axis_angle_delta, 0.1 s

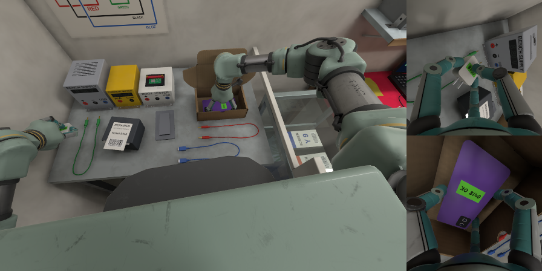R 537 -163 18, 1 0 -100, -100 9 -1, 85, tips 0 -61 146, 39 24 146, -37 25 146. L 472 438 123, 69 15 -71, 69 15 71, 25, tips 0 4 145, 26 -15 146, -24 -14 146. Base. Head -10 62. Camera 89 -9 649, 45 -8 -89, -17 -99 0

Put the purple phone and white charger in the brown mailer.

right position: 0.0 0.0 -0.1; rotation: -0.08 -0.91 0.41 0.2; gripper: 8.9; thumb: 0.0 -0.2 0.0; index: 0.2 0.1 0.0; middle: -0.4 0.1 0.0
left position: 0.0 0.0 0.0; gripper: 0.9; thumb: 0.0 -0.1 -0.1; index: -2.3 0.5 -0.9; middle: 2.2 0.5 -0.9
base: 0.0 0.0 0.0
